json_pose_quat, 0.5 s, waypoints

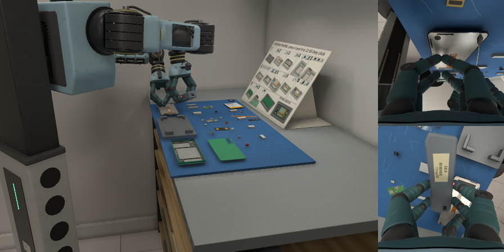R 497 -49 73, -8 -23 -97, -93 35 -1, 31, tips 19 -24 131, 19 24 130, -19 26 131, -19 -25 130. L 470 42 42, -40 -50 -77, 78 -63 1, 0, tips 18 8 130, 19 -7 129, -19 -8 130, -19 9 131. Base. Camera -466 -881 401, 72 60 -33, 64 -77 -1
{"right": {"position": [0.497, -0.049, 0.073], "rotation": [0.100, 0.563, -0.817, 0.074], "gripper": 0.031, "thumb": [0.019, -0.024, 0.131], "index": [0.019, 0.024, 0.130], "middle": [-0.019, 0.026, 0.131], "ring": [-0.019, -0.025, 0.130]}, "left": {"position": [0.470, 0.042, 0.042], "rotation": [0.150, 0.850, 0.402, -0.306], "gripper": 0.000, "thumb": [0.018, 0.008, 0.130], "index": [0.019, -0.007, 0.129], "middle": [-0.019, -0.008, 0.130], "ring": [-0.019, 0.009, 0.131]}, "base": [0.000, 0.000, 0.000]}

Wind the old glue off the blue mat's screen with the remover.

{"right": {"position": [0.496, -0.066, 0.091], "rotation": [0.103, 0.566, -0.815, 0.071], "gripper": 0.017, "thumb": [0.019, -0.005, 0.124], "index": [0.018, -0.008, 0.114], "middle": [-0.020, -0.003, 0.119], "ring": [-0.020, 0.007, 0.117]}, "left": {"position": [0.470, 0.042, 0.039], "rotation": [0.148, 0.849, 0.403, -0.307], "gripper": 0.002, "thumb": [0.018, 0.009, 0.131], "index": [0.019, -0.009, 0.130], "middle": [-0.019, -0.008, 0.131]}}
